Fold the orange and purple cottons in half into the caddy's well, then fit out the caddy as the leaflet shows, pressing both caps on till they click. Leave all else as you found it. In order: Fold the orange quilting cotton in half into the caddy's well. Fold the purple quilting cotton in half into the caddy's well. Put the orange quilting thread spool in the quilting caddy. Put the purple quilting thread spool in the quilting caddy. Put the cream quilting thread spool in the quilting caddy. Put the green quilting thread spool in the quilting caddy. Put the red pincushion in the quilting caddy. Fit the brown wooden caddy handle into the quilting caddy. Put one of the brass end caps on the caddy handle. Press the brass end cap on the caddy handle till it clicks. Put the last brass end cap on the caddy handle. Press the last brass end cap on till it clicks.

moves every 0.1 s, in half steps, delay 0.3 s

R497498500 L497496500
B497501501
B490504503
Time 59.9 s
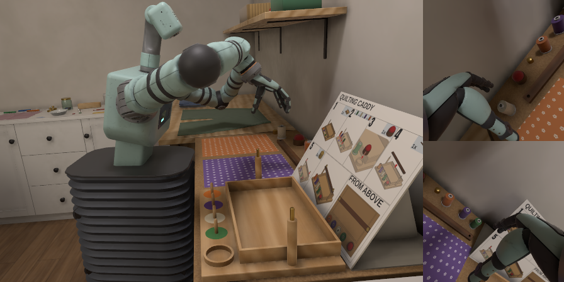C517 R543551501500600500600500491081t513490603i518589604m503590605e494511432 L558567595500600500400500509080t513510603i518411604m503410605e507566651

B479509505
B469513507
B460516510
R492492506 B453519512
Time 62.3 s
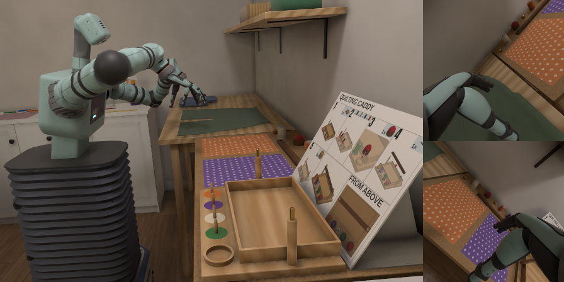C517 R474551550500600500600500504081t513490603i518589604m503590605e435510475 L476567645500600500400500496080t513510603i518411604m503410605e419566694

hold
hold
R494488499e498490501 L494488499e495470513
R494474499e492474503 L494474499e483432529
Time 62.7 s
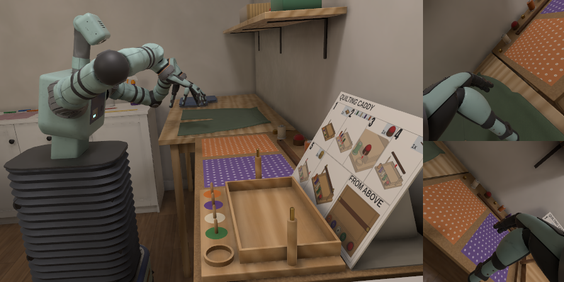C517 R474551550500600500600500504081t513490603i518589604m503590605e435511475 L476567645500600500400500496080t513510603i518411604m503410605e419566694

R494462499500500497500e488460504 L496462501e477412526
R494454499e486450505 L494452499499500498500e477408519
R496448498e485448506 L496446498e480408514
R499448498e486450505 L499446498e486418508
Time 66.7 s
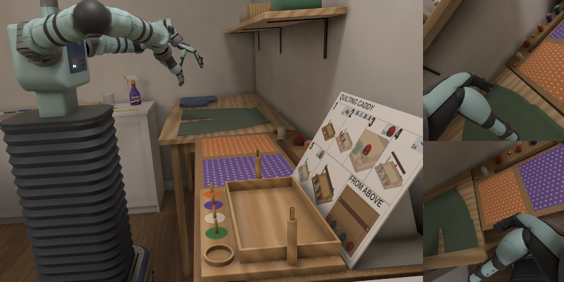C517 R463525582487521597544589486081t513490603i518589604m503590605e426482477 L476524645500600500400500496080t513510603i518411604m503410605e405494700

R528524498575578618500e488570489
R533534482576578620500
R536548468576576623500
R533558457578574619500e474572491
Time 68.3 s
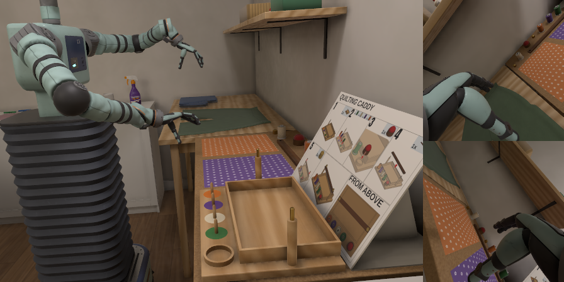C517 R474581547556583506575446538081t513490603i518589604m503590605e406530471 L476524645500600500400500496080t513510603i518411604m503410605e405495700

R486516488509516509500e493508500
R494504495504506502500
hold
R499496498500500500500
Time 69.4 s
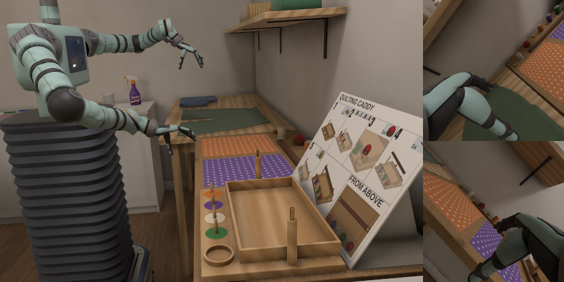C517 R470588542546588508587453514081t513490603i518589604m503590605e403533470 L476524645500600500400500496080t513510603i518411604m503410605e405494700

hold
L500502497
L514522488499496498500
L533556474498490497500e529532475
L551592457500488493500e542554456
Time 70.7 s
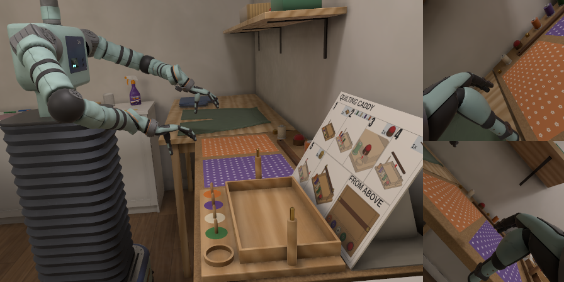C517 R470588542546588508587453514081t513490603i518589604m503590605e403533470 L492573612519598502402519490080t513510603i518411604m503410605e420520675

L481522452499512491500
hold
L497498500
hold
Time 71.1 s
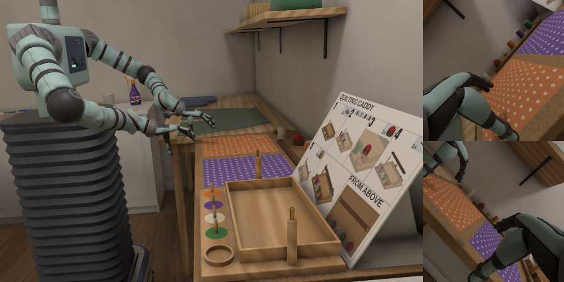C517 R469588542546588508587453514081t513490603i518589604m503590605e403533470 L486588589533594499406533505080t513510603i518411604m503410605e421532657

hold
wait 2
L497494502
hold
L497496502
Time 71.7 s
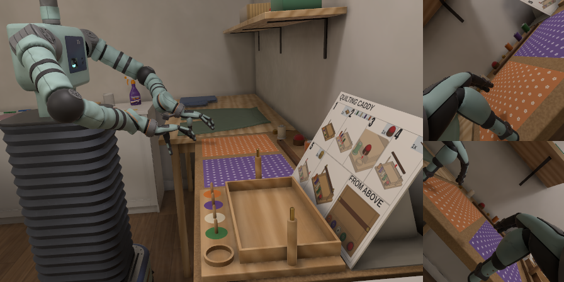C517 R469588542546588508587453514081t513490603i518589604m503590605e403533470 L486588588534594498406534506080t513510603i518411604m503410605e421532656

hold
hold
R498506501t500501500 L498522501t500499500
R498514501t500505501i500497501m500498500 L498546501t500495501i500503501m500502500
R498516501499500498500t500502501i500498501 L496560501t500498501i500502501
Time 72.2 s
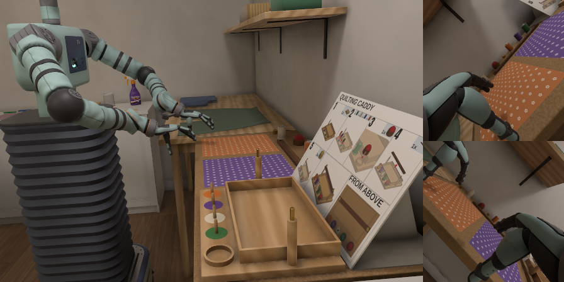C517 R469588542546588508587453514081t513490603i518589604m503590605e403533470 L486588588534594498406534506080t513510603i518411604m503410605e420532657

R498514501500500497500t500505501i500496501m500495500 L496562501t500497501i500504501m500505500e491520472
R498514501i500495500m500495500 L497548502t500495501m500501500e493514476
R498516501500500497500t500506500i500497500m500495500 L497534502t500490501i500504501m500501500e495512482
R498516501i500500499m500495500 L493524500t500499500i500498499e495510486
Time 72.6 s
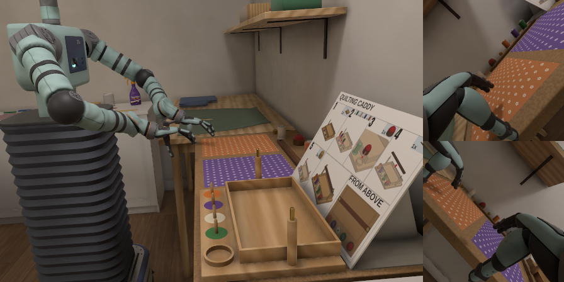C517 R469590542547588508587453515081t513493604i518587605m503588605e402534471 L486597588534594498406534506080t513507604i518413605m503412605e418536654

R500516503t500504500i500500499m500495500 L491514501t500498500i500497499m500503500
R500516503499502498500t500501500i500500499m500499500 L486506500t500504499i500498499m500502500
R498514504t500506501i500504499m500499500 L481504501500500500500i501498499m500502500
R498508501t500501500i500508498m500498500 L478502500i501499499m500503500
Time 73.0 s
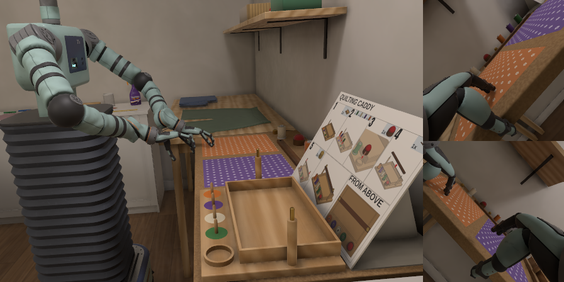C517 R470595542548587508586451514069t513499604i517579607m503581605e401537473 L485606588534594498406534506074t513502605i517417606m503414605e417539650

Ri500502498 L476502500i501499499m500505501
Rt499500500i500503499m500499500 L474500498i501499499m500506501
Rt500506500m500498500 L476500500i501500498m500507501
Rt500499500i500501499m500499500 L476500500m500507501
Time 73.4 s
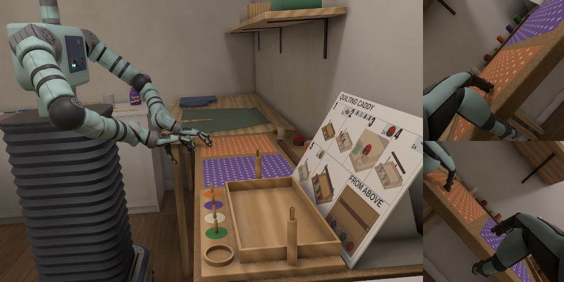C517 R470598542549587507586451514066t513502605i517581607m504579605e400539474 L482607588535594498407535506079t513505604i517413605m503412605e415541651

Rt500498500i500497499 L476500500m500508501
L476500500i500502499m500509501e497504507
Rt500499500i500501500 L476500500i500503502m500510501e497502507
Rt500505500i500499501m500498500 L476500500i499504502m500511500
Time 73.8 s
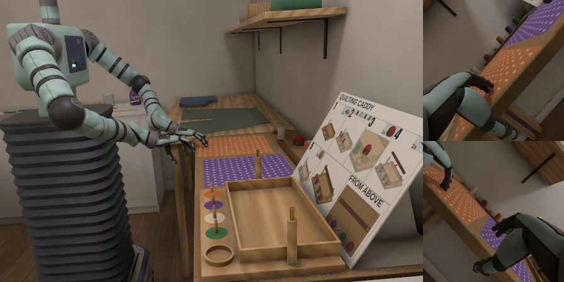C517 R470598542549587507586451514064t513503605i517581606m504578605e401539474 L477607588535594498407535506080t513505604i518413604m503412605e413543653

Rt500500499i500498500m499500500 L477500502m500512500
Rt500499500m500501500 L484500501i499502501
Rm500501500 Lm501511501
Li500503501m501511501
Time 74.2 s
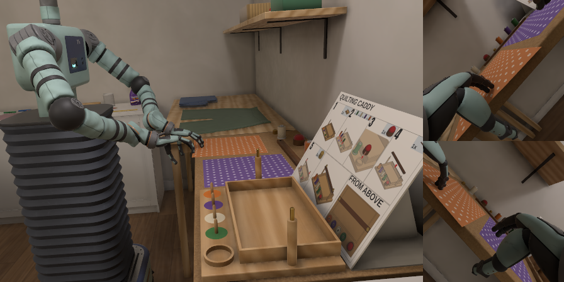C517 R470598542549587507586451514063t513503605i517580606m504577605e401539474 L473607588535593498407535506079t513505604i518414604m503413605e411544655

Li500503501
Li500503501m501512501
L497498502t500499500i500504501m500508501
R500498503500500497500 L496488505i500504501
R501502509501500494500 L496484512500496497500t500498501m500503501
R506510525502498489500 L499490530500492483500i500501500
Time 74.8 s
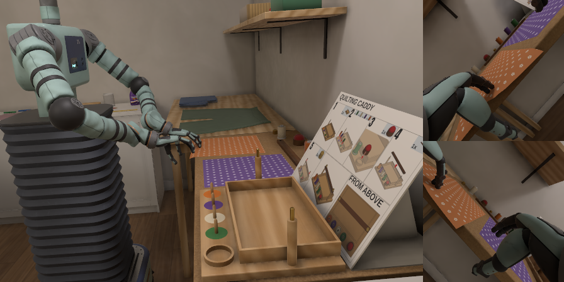C517 R470598542549587507586451514064t512501605i517578605m503578605e401539474 L472607588536593498407536506077t513505604i518415605m503415605e411544655

R510518539503496483500t500499500i500499500e506530540 L500500546502488472500t500497500i500502499m500500499
R510522546505496479500t500504500i500496500m500498500e505534550 L501506553503484469500t500496500i501500500m500502499
R510522546504496478500t500499500i500499500m500499500e502536555 L502510555502484467500t499501500i500498500m500500499
R512524545504498478500t500504500i500497500m500498500e501534558 L503510554502486467500t499500500i500501500m500501500
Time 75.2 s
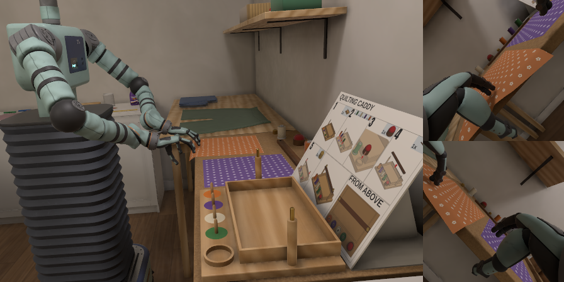C517 R471599544553585508583447514064t512501605i517578605m503578605e400542477 L472605591540592499409540504072t513504605i517419606m503420606e409545657

R512524545505498479500t500499500i500501500m500501500 L502512552503486466500t500496500i500505500m500502500
R511522544505496479500m500501500 L502512552503484466500t500498500i500502500
R512518538503496481500t500501500i501500500m500498500 L503508547501486470500t500497500i500504500m500504501e482516481
R513510525503498483500t500503500i500496500m500498500 L506502530503492476500t500497500e495508479
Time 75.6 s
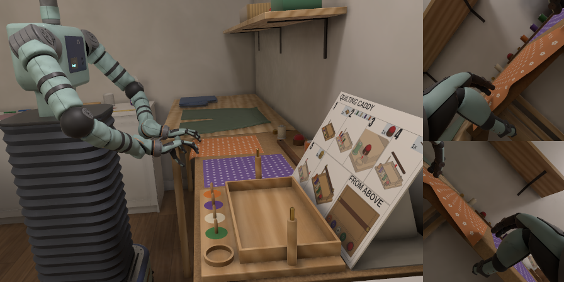C517 R475605556567573513572432514060t513503605i517575605m503576605e401551492 L474607604563577507423563494069t513502605i518420606m503421605e401552659

R511500512502500486500t500499500i500499500m500499500 L509498513503496483500i500504500m500505500
R511496502502500486500t500503500i500497500m500496500 L509496503502498486500t500497500i500504500
R510494500502500489500i500496500m500495500 L510494500502500489500t500497500i500504500m500505500
R504492499501500494500m500495500 L504492499501500494500i500504500
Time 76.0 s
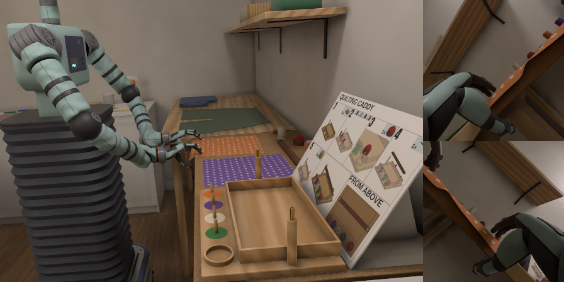C517 R478609563576563516561422513058t513504605i518574605m503575605e402554502 L476609613577563514438578489060t513498605i518424606m503425606e398554655

Rt500506500i500495500m500495500 L500492500500500497500t500494500i500504500m500505500
R497494500t500503500i500496500m500495500 L497494500t500497500i500504500m500504500
R494494499t500506500i500495500m500495500 L494494499t500494500i500504500m500505500
R496492498t500503500i500496500m500495500 L494494499t500497500i500505500m500504500
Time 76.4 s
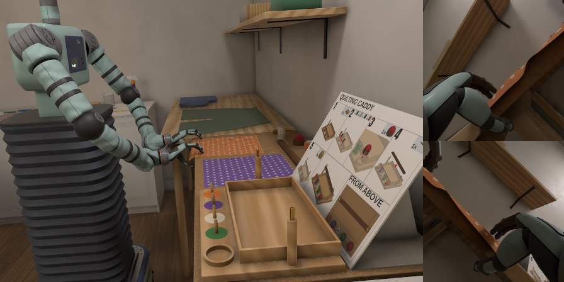C517 R480608563580558517556418512052t513506605i518570605m503570605e402555504 L478608613581557514444582490052t513495605i518429606m503430606e399554653

R496492498t500506500i500495500m500495500 L496494501t500494500i500505500m500505500
R494492499i500495500m500495500 L496492501t500496500i500505500m500504500
R494494499t500504500i500495500m500495500 L494492499t500493500i500506500m500505500
R494494499t500505500i500496500m500496500 L494494499t500496500i500506500m500504500
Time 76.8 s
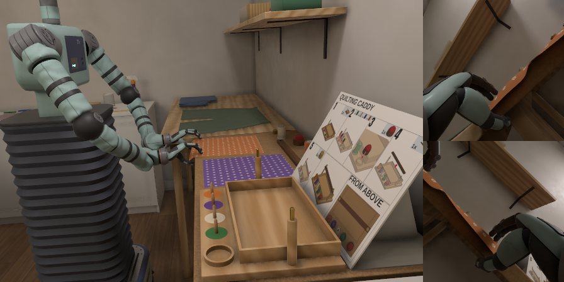C517 R480607563580558517556418512042t513511605i518565605m503565605e402555503 L477607613581557515444582490042t513490605i518433606m504435606e398554653

R494492499t500505500i500495500m500495500 L494494499t500495500i500506500m500506500
R494492499t500506500i500496500m500496500 L494492499t500494500i500505500
R496494501t500506500i500495500m500495500 L496492501i500506500m500506500
R496494501t500506500i500495500m500496500 L496492501t500494500
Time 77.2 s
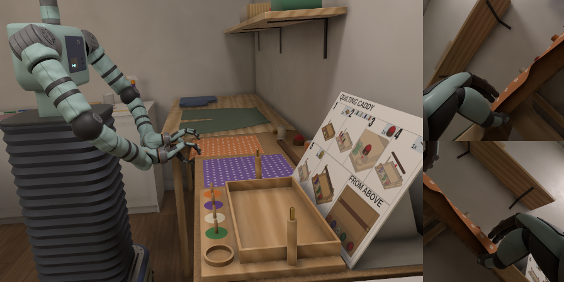C517 R479606563580558517556418512030t513517605i517559605m503559605e401554502 L476606613581557514444582490029t513483605i518441606m504441605e398554655

R494494499t500506500i500495500m500495500 L494494499t500494500i500506500m500505500
R494494499t500506500i500495500m500495500 L494494499t500494500
R494494499t500506500i500495500m500495500 Lt500494500i500507500m500506500
R494496499t500506500i500495500m500495500 L496496498t500493500i500507500m500506500
